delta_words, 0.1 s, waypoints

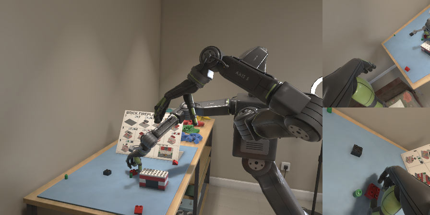R -131 584 1296, 0 100 1, -70 -1 71, 25, tips 16 19 107, 16 75 107, 6 44 75, -10 40 66, -21 39 60. L 55 183 795, 0 100 0, 96 0 -29, 96, tips 15 12 123, 21 -106 124, 4 -106 125, -13 -107 122, -28 -104 102. Base. Camera 1410, 1 18 98, 100 -3 0

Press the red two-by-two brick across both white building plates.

R down 11 tipaway 0 close 1t501502500i501498500m500500500r500500500l499500500 L right 0 tipaway 0 B500500500
